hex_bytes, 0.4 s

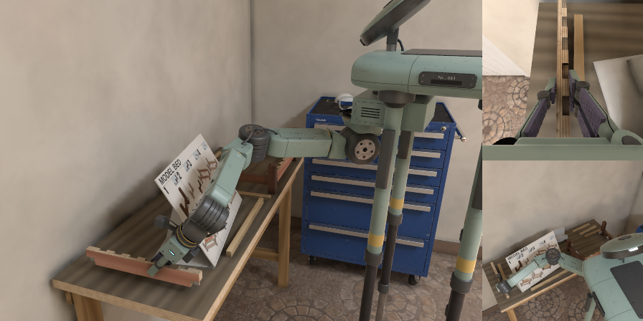R -232 603 809, -62 75 24, 35 -1 94, 18. Base. Camera 660, -1 36 93, 100 2 0

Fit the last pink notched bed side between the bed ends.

AF685E4B18187F77ECFD7800800800
